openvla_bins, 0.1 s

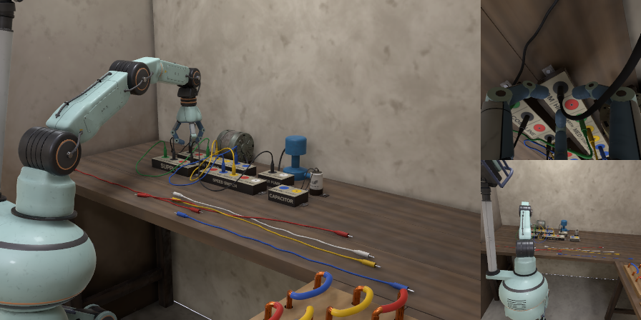R -189 -58 2088, 1 97 26, 98 5 -21, 40, tips 0 -28 132, 24 14 133, -24 14 132. Base. Camera 560, -1 -96 -26

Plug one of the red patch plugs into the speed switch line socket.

128 126 128 128 128 128 72 128 128 128 128 128 128 128 128 128 128 128 128
